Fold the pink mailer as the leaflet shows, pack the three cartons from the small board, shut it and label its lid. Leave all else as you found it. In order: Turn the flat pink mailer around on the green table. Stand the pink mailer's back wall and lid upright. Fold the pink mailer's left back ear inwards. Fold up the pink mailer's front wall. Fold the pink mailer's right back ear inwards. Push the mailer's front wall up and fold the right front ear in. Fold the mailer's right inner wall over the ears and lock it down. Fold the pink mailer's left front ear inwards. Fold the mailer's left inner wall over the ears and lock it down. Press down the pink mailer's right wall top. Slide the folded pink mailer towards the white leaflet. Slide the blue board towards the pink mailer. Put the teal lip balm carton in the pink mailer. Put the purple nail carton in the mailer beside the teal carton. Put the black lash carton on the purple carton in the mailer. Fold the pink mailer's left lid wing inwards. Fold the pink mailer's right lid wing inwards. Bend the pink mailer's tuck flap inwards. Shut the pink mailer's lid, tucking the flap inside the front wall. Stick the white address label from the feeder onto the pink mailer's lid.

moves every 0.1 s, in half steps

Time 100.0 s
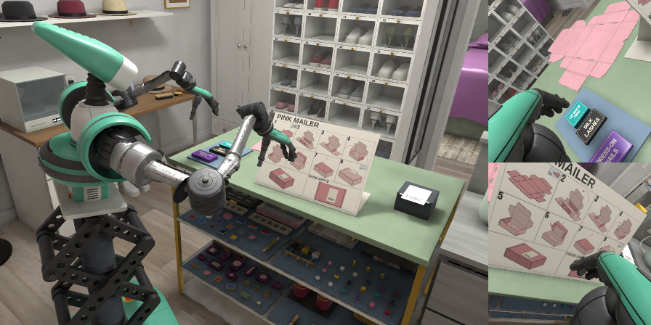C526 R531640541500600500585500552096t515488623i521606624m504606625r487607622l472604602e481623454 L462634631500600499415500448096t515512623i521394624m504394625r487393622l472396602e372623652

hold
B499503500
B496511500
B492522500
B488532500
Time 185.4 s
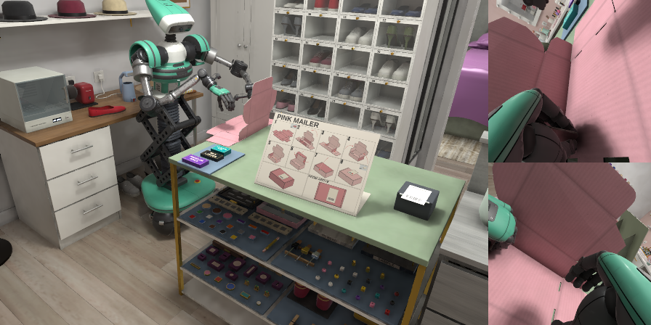C526 R483657735522596485579473445055t515512624i521582626m504582625r488582621l472584610e379659736 L524685753534591475516521596000t510461622i517449624m504449625r487448622l471446610e497634869

R462528595492494489500e455528522
R477548594487498480500e450534529
R494562582486498478500
R512574566488498481500
R527586551491500487500
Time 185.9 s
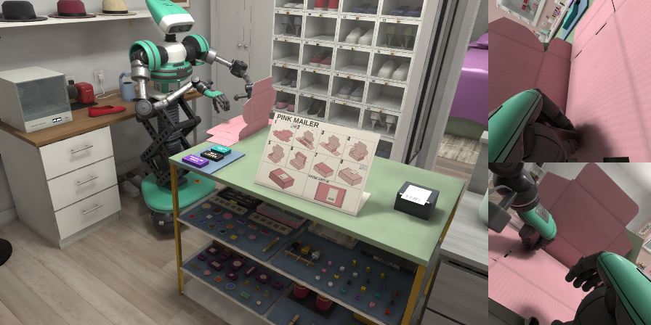C526 R476669759537590477577456453055t515512624i521582626m504582625r488582621l472584610e369667744 L524685753534591475516521596000t510461622i517449624m504449625r487448622l471446610e497634869

R535586531494500489500
R535576511496500493500e499510516
R535546488
R541506471503502501500
R544470463507504510500
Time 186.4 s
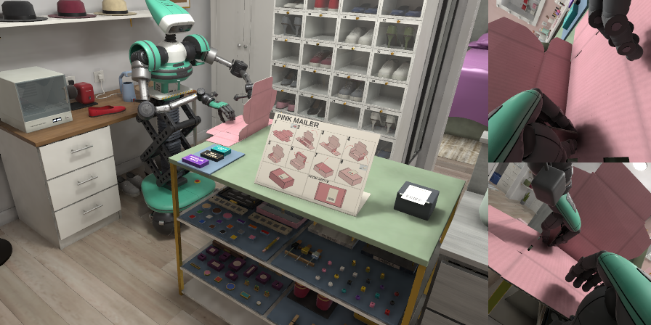C526 R484683761541587474574451454055t515512624i521582626m504582625r488582621l472584610e371669748 L524685753534591475516521596000t510461622i517449624m504449625r487448622l471446610e497634869

R539442466512502519500
R543436466515500524500
R555446459517500523500t503510500
R565466452517500523500t505515501e582458488
R570490449517500523500t506517500e577450482
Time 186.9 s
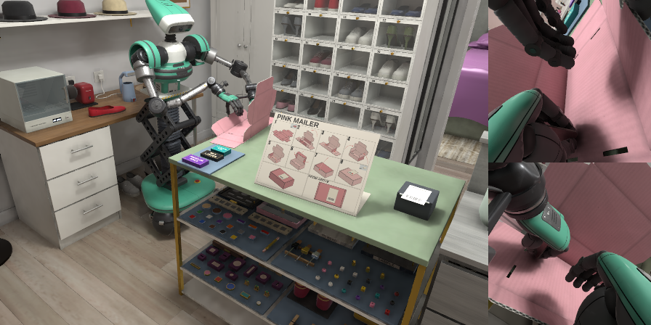C526 R495671753525595483580470448065t512502624i521582626m504582625r488582621l472584610e389662746 L524685752534590474516521596000t510460622i517448624m504448625r487448622l471446610e497634869

R556502457511500517500t504516500e558458485
R530504475506500508500t503514500
R490502503497500495500t502514500
R450500533488500481500
R418498541483500477500t500509499
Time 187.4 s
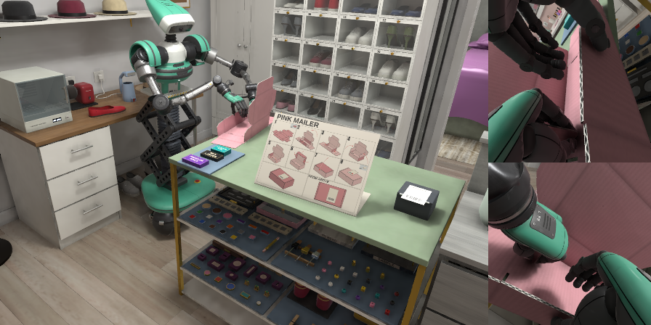C526 R498671750521597486581475448050t517517625i521582626m504582625r488582621l472584610e391660745 L524685752534591474516522596000t510460622i517448624m504448625r487448622l471446610e497634869

R403496526487500480500t500505499
R402492502494502489500t499501500e404512476
R402486482502504504500t499496500e420496468
R402484468510506515500t498492501
R401492462517508523500t499492500
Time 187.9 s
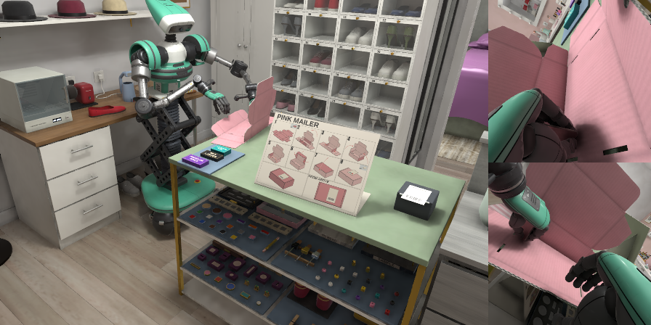C526 R473667749526595483578469446049t516518624i521582626m504582625r488582621l472584610e369663739 L524685752534590474516522596000t510460622i517448624m504448625r487448622l471446610e497634869

R401498455519508528500t499494500
R403500449519508528500
R407508443514506522500
R411520438507504512500
R431522451e406462484
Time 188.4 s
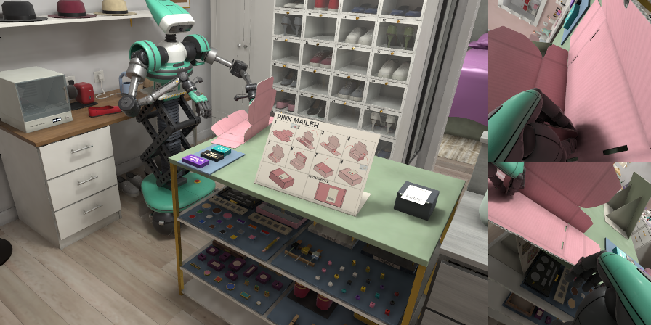C526 R448669736508600495579490439055t515512624i521582626m504582625r488582621l472584610e349657733 L524685752534590474516522596000t510460622i517448624m504448625r487448622l471446610e497634869

R466512475
R494504492
hold
hold
hold
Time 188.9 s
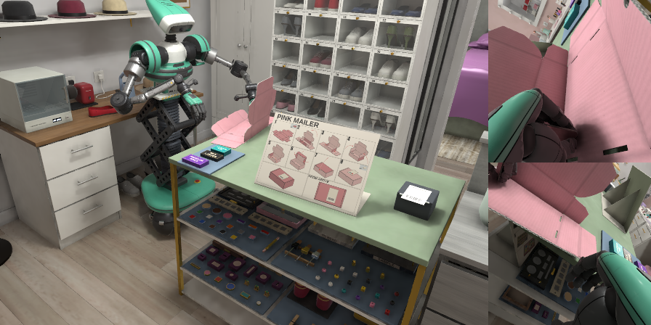C526 R444671733507600495579491439055t515512624i521582626m504582625r488582621l472584610e342654732 L524685752534590474516522596000t510460622i517448624m504448625r487448622l471446610e497634869

hold
R504502500
hold
hold
hold
R530476471499494498500
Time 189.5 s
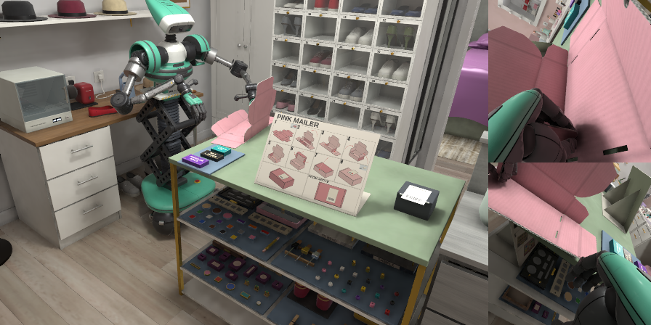C526 R444671733507600494579491439055t515512624i521582626m504582625r488582621l472584610e343654732 L524685752534590474516522596000t510460622i517448624m504448625r487448622l471446610e497634869

R557450441499486498500
R573442425498484496500
R575452429498484496500
R575466429498484496500
R577478428497484495500
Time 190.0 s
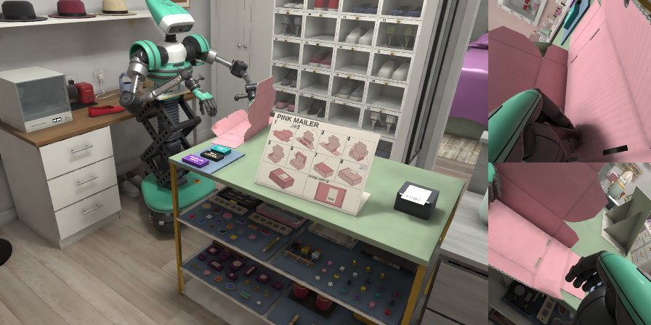C526 R461659717510599494586488450055t515512624i521582626m504582625r488582621l472584610e359651726 L524685752534590474516522596000t510460622i517448624m504448625r487448622l471446610e497634869

R580492428496488493500
R582502427495494491500
R582512429493498488500
R584518428493500486500
R586522427493500486500
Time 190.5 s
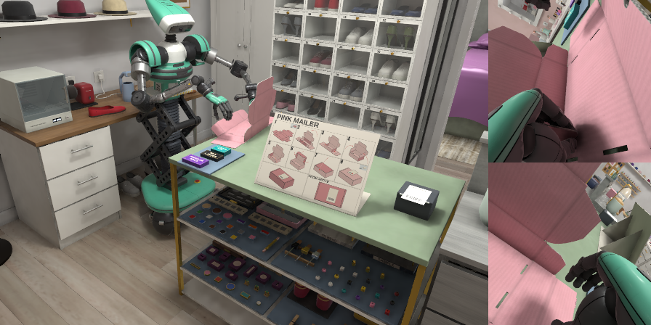C526 R482658699518598491587480456055t515512624i521582626m504582625r488582621l472584610e374648725 L524685752534590474516522596000t510460622i517448624m504448625r487448622l471446610e497634869

R584526428493500486500
R579536436493502486500
R569546447491502487500
R554558469
R537564492499500498500
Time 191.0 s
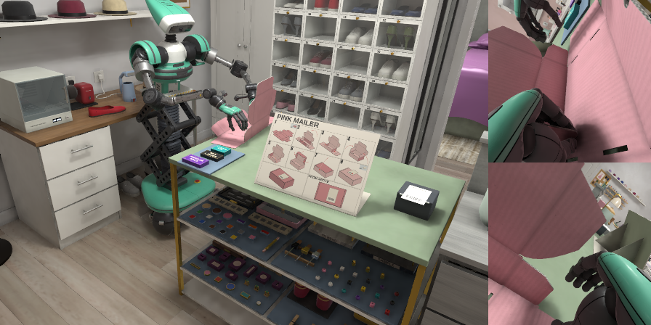C526 R500666685527595486585469457055t515512624i521582626m504582625r488582621l472584610e389646729 L524685752534591474516522596000t510460622i517448624m504448625r487448622l471446610e497634869

R521558514501500502500
R507548530503500505500
R484528538503500510500
R464506544507498514500
R455496560508496516500e460510492
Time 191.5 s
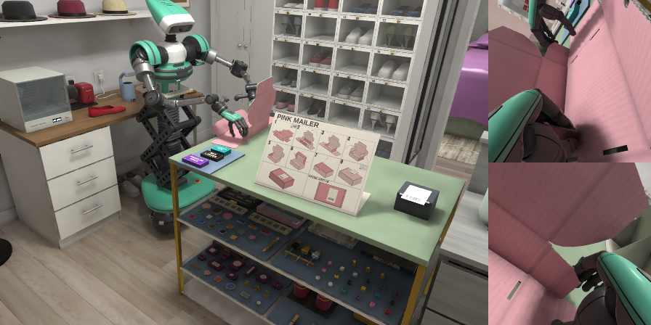C526 R499676692522597489587476457055t515512624i521583625m504582625r488582621l472584610e388650731 L524685752534591474516522596000t510460622i517448624m504448625r487448622l471446610e497634869

R459496581507494514500i500499500
R483504593501498502500
R510516592494506489500
R531522581492510484500i501498500
R544520565492510484500
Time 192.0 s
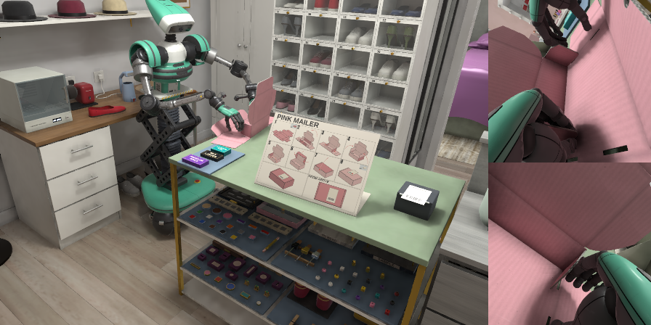C526 R495677712522597488586475456055t515512624i521582625m504582625r488582621l472584610e381657736 L524685752534591474516522596000t510460622i517448624m504448625r487448622l471446610e497634869

R544518540494508489500
R541514517497504495500
R537510489
R536506474
R524506476i500501500
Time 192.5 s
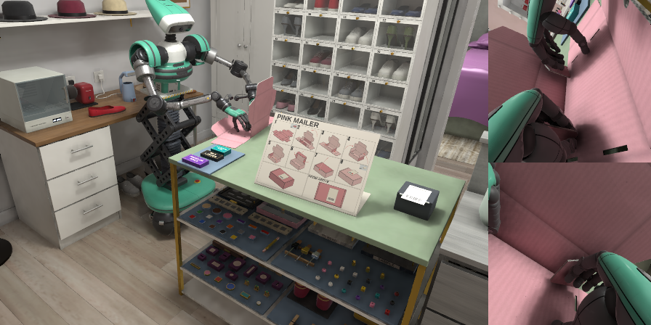C526 R506679717528595484582468453054t515511624i521580625m504582625r488582621l472584610e389658741 L524685752534590474516522596000t510460622i517448624m504448625r487448622l471446610e497634869

R508502489
R480484504
R458458511m500502500
R457430509
R469416505i499501500
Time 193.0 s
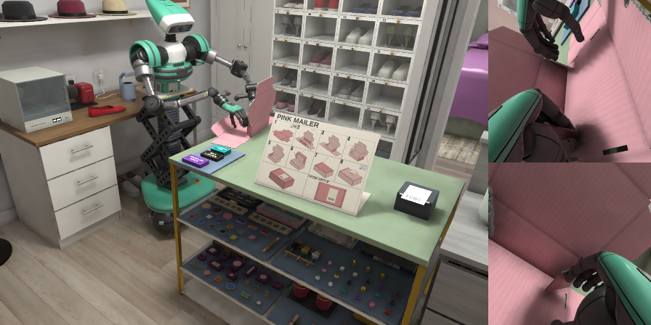C526 R501672717528594484582467453055t515512624i521581625m504582625r488582621l472584610e385658739 L524685752534590474516522596000t510460622i517448624m504448625r487448622l471447610e497634869

R471422513504492507500
R464438526507484512500i500501500e489478470
R449454545508478516500
R440468559507478517500
R460482544506486511500
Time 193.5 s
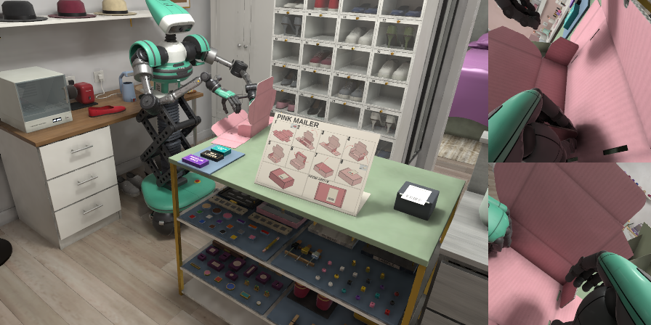C526 R489657726521597491590477463055t515512624i521582625m504582625r488582621l472584610e381654733 L524685752534591474516522596000t510460622i517448624m504448625r487448622l471447610e497634869

R485494519503494505500
R499502503502498504500
hold
R500502491
R484506457500506500500
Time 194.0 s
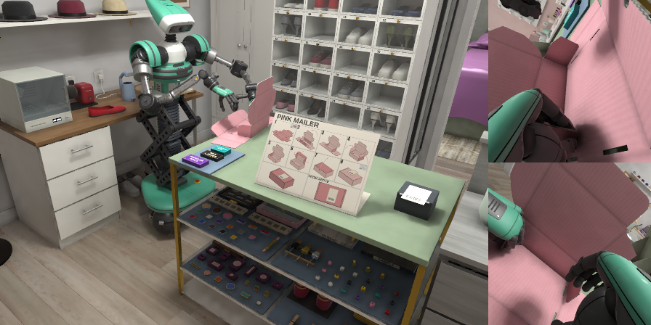C526 R486656729519598492591479465055t515512624i521582625m504582625r488582621l472584610e380654732 L524685752534591474516522596000t510460622i517448624m504448625r487448622l471447610e497634869

R471512420500512500500
R480518407501514502500
R502520410501512502500
R535524416503504505500
R556530425505496509500
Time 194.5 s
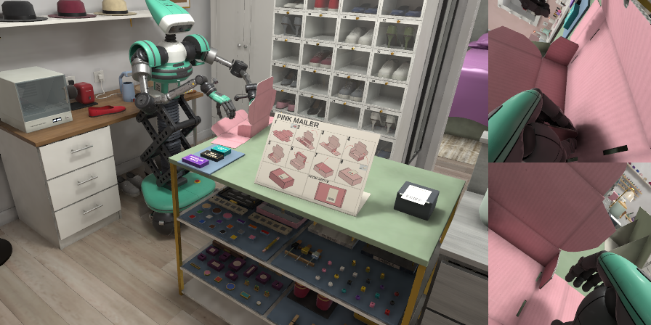C526 R485660707517598492588481457055t515512624i521582625m504582625r488582621l472584610e378652729 L524685752534590474516522596000t510460622i517448624m504448625r487448622l471446610e497634869

R549542451505494509500
R529556478
R513564495
R508562507
R511548537495502491500
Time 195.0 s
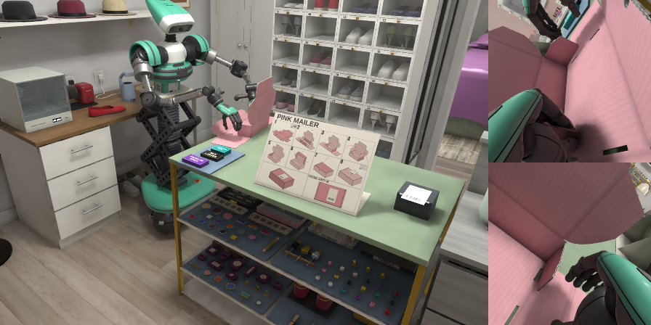C526 R492673701513599494590486459055t515512624i521582625m504582625r488582621l472584610e384652731 L524685752534591474516522596000t510460622i517448624m504448625r487448622l471447610e497634869

R517530566492504484500
R525520573490508481500
R535518563491512482500
R541516548493512488500
R540512533494508492500i500499500
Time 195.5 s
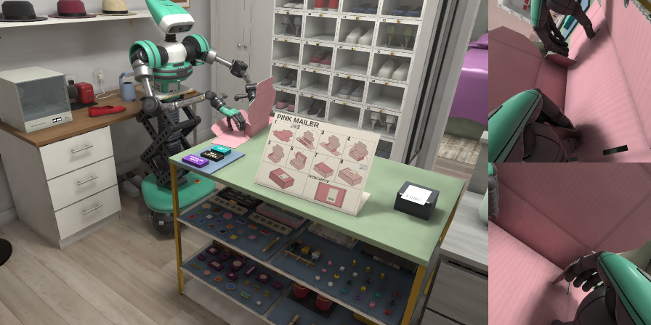C526 R498678716526596487584471454055t515512624i521582625m504582625r488582621l472584610e383661740 L524685752534591474516522596000t510460622i517448624m504448625r487448622l471447610e497634869

R537508514
R533508498
R533506480
R532506472
R523506474i500501500
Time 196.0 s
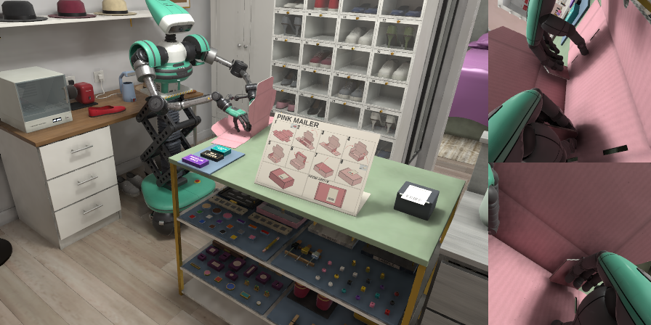C526 R507679716528595484582468453055t515511624i521581625m504581625r488582621l472584610e390659743 L524685752534590474516522596000t510460622i517448624m504448625r487448622l471446610e497634869

hold
hold
hold
hold
R497504499m500502500
R474486507t499501501e472506490
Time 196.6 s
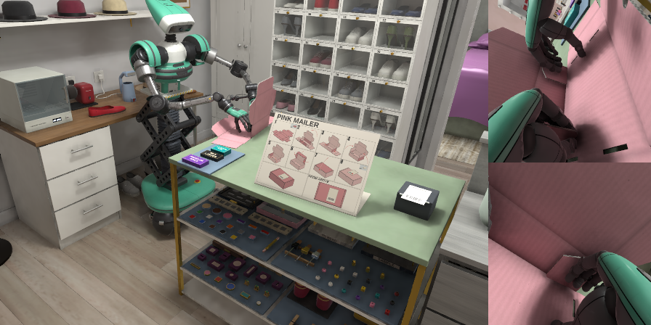C526 R508679715528595484582468453054t516512624i521582625m504581625r488582621l472584610e391658742 L524685752534590474516522596000t510460622i517448624m504448625r487448622l471447610e497634869

R453462514m500502500e455508483
R455432513e466500479
R465414507m500499500e486488478
R466418513503492505500t500500499m500499500
R456436528507484512500
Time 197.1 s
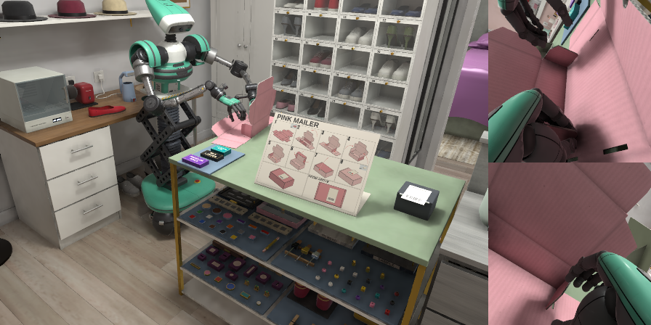C526 R497663718527595484583468454054t515512625i521582625m504582625r488582621l472584610e384657737 L524685752534591474516522596000t510460622i517448624m504448625r487448622l471447610e497634869

R444454548508480516500
R439466564507480514500
R439490577502486504500
R443512584498492492500
R446532587495496487500
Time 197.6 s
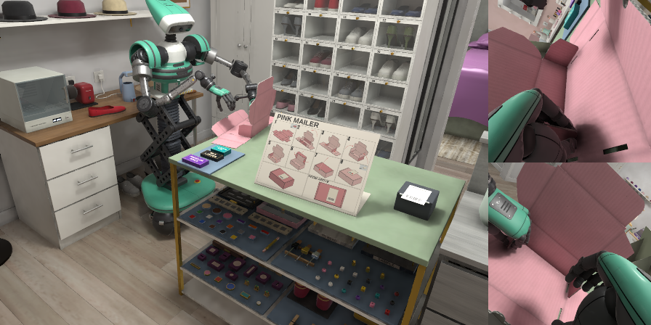C526 R481657735525596490590473465055t515512624i521582625m504582625r488582621l472584610e374660736 L524685752534591474516522596000t510460622i517448624m504448625r487448622l471447610e497634869

R454546581493498483500
R476558562494500485500
R497566542495500487500
R521570532496500488500
R536568529497500490500
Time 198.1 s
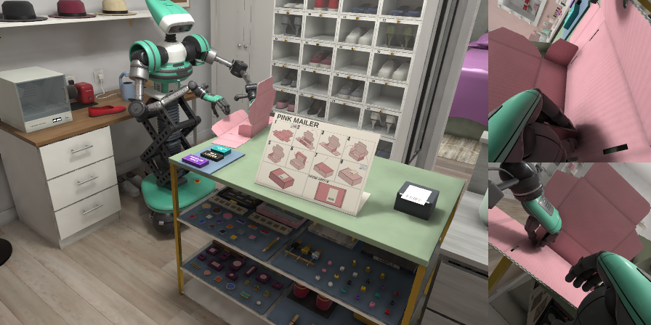C526 R477672750538591485585459467055t515512624i521582625m504582625r488582621l472584610e360668746 L524685752534591474516522596000t510460622i517448624m504448625r487448622l471447610e497634869

R543546518498500496500e522512520
R546520505501500502500
R550500487502502504500
R550494476504502507500
R550476471504502512500
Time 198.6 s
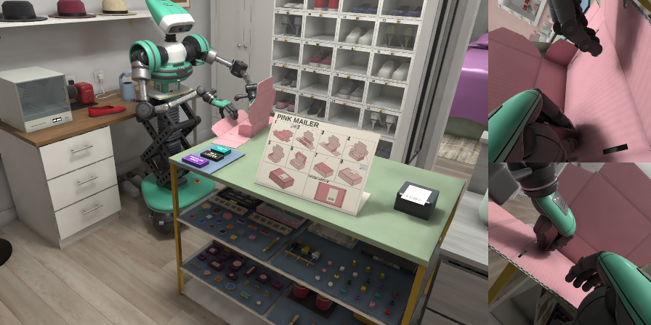C526 R489677750537592485585460466055t515512624i521582625m504582625r488582621l472584610e370669749 L524685752534591474516522596000t510460622i517448624m504448625r487448622l471447610e497634869

R550462471506500515500
R555464471508500519500
R560476468510500519500
R563492469510500519500e580454485
R561506470508500519500t501505501e569454484
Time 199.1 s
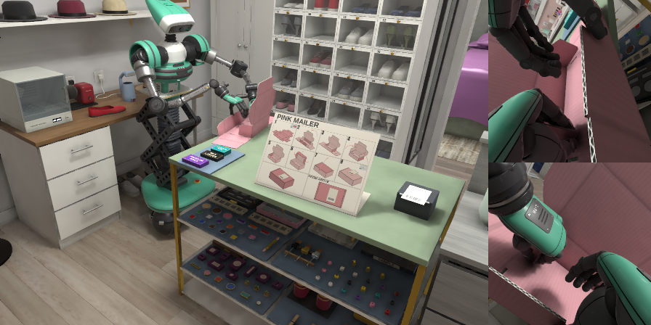C526 R502670744521597492590477464061t514506624i521582625m504582625r488582621l472584610e391660745 L524685752534590474516522596000t510460622i517447624m504448625r487448622l471447610e497634869

R541508479504500512500t501508501e543470491
Rt502510501
Rt502511500
R496504500498500496500t502512500
R463502515494502485500t501512500
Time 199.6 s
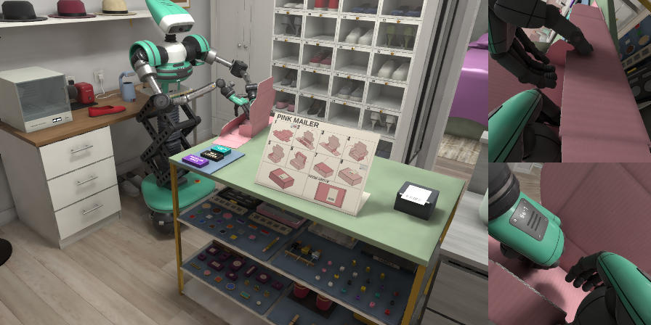C526 R506671741516598493592482464059t515508625i521582625m504582625r488582621l472584610e396657744 L524685752534590474516522596000t510460622i517447624m504448625r487448622l471447610e497634869

R426498530490502476500t501511499
R401500523489500474500t501508499
R398500500491500480500
R403494474499502494500t500501500
R409486456505504509500t499495500
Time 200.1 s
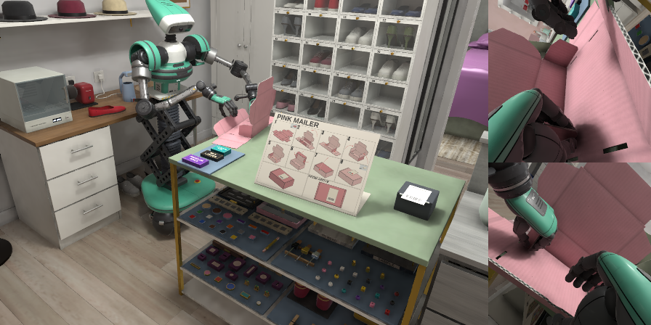C526 R486670744533593486586464465048t516519624i521582625m504582625r488582621l472584610e369665742 L524685752534590474516522596000t510460622i517447624m504448625r487448622l471447610e497634869

R411486443509506522500t499493500e439470458
R411494438513508529500e450464456
R410498437514510531500
R412504436513508529500
R417514429509504518500
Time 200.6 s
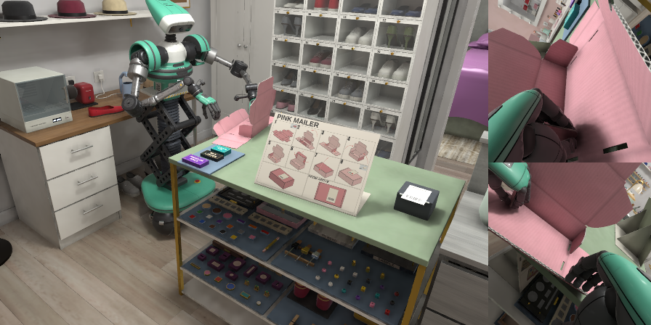C526 R463668729513599494589485456054t515512624i521582625m504582625r488582621l472584610e356657732 L524685752534590474516522596000t510460622i517447624m504448625r487448622l471447610e497634869

R428524427
R456520451
R485508481
hold
hold
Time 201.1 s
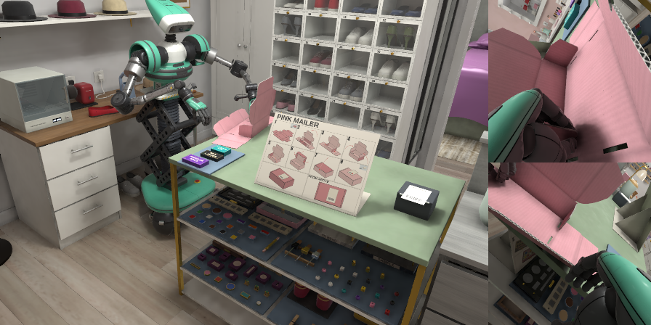C526 R450671717508600497589491455054t515512624i521582625m504582625r488582621l472584610e344653731 L524685752534590474516522596000t510460622i517447624m504448625r487448622l471447610e497634869

hold
R509548491494498492500
R518584483491496482500
R533564473490496481500
R548512463491498482500
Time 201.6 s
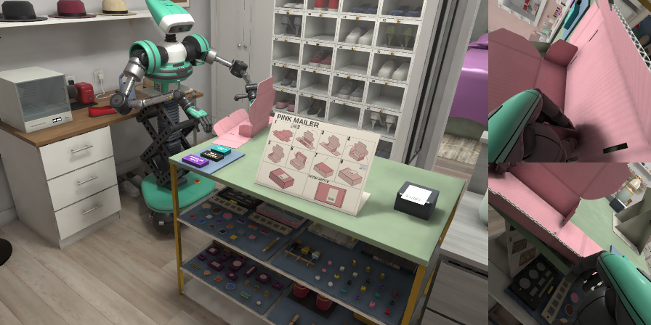C526 R454682714517598492589481458054t515512624i521582625m504582625r488582621l472584610e341656735 L524685752534590474516522596000t510460622i517447624m504448625r487448622l471447610e497634869

R557478467489500479500
R560468482486500473500
R559470500484500470500
R556478516485500467500
R548490527485500467500
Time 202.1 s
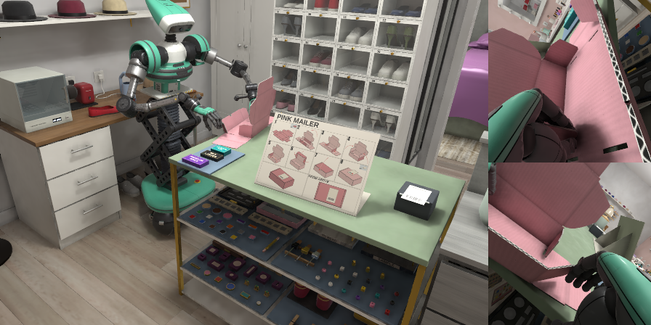C526 R470675711540590481581456461054t515512624i521581625m504581625r488582621l472584610e348662739 L524685752534591474516522596000t510460622i517447624m504448625r487448622l471447610e497634869

R538500534484500470500i500502500
R532506548487500475500
R527506556491500482500
R519504540495500491500i501501500
R510502515498500496500
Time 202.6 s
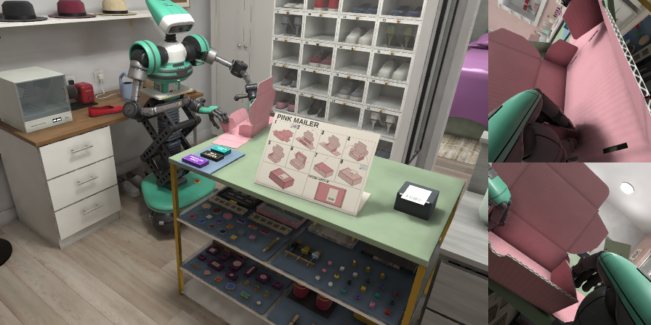C526 R477674722556578473571438466055t515512624i521582625m504581625r488582621l472584610e351671753 L524685752534590474516522596000t510460622i517447624m504448625r487448622l471447610e497634869

hold
R501504497
R502504499t500503501i500498500m500497500r500497500l500499500
R506502503t500506501i500495500m500495500r500495500l500496500
R511500508m500495500
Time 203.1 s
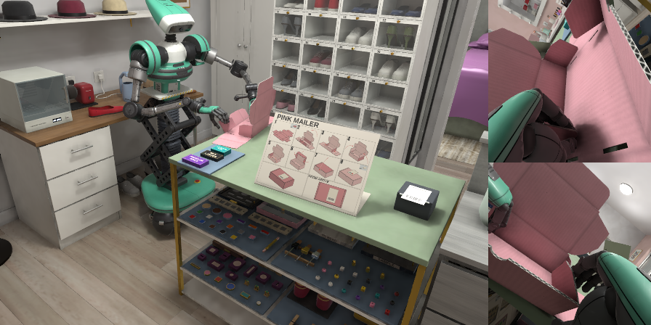C526 R477674722556578473570437466053t515513624i521582625m504580625r488581621l473584610e351671754 L524685752534591474516522596000t510460622i517447624m504448625r487448622l471447610e497634869

R512500510t500504500i500495500m500495500r500495500l500497500
R510500511t500504500i500501500m500495500r500495500l500497500
R507500510t500504500i500502500m500495500r500495500l500497500
R505502509t500504500i500502500m500495500r500495500l500497500
R503504510t500505500m500495500r500495500l500497500
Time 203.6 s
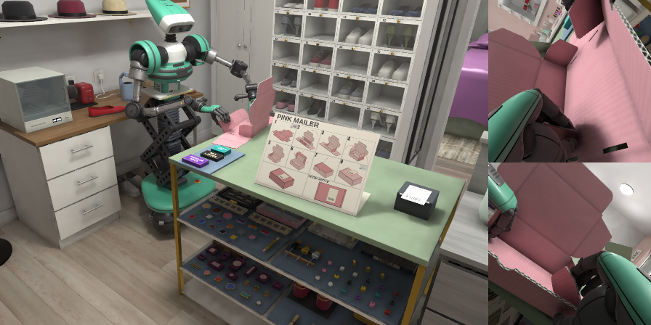C526 R479674725556578473570437466040t515521625i521580625m504571625r488572621l472578610e353672756 L524685752534591474516522596000t510460622i517447624m504448625r487448622l471447610e497634869

R504504512t500505500m500495500r500495500l500497500
R502504512t500505500m500495500r500495500l500496500
R501504511t500505500m500495500r500495500l500496500
R498506510t500505500m500495500r500495500l500496500
R497508508t500505500m500495500r500495500l500496500
